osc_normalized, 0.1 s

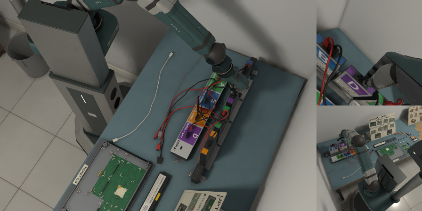R -11 -653 170, -2 9 -100, -9 -99 -8, 0, tips 13 41 125, 16 57 127, 7 45 62. Base. Camera -722 -699 1431, 39 22 -89, 35 -93 -7

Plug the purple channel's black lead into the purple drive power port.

[0.002, 0.004, 0.001, 0.000, 0.000, 0.000, 1.00, 0.000, 0.000, 0.000, -0.005, 0.008, 0.004, 0.000, 0.000, 0.000, 0.000, 0.000, 0.000]
